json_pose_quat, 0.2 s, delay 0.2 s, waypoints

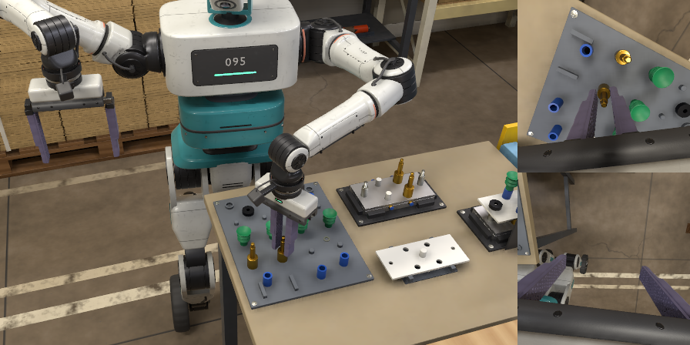R 370 -348 256, 0 0 -100, 0 -100 0, 128. L 494 54 43, 0 0 -100, -75 -67 0, 23. Base. Camera 1365 -159 991, -76 14 -64, 17 99 1
{"right": {"position": [0.370, -0.348, 0.256], "rotation": [0.000, -1.000, 0.000, 0.000], "gripper": 0.128}, "left": {"position": [0.494, 0.054, 0.043], "rotation": [0.001, 0.912, -0.409, 0.002], "gripper": 0.023}, "base": [0.000, 0.000, 0.000]}

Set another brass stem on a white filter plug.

{"right": {"position": [0.370, -0.348, 0.255]}, "left": {"rotation": [0.002, 0.914, -0.405, 0.001], "gripper": 0.000}}
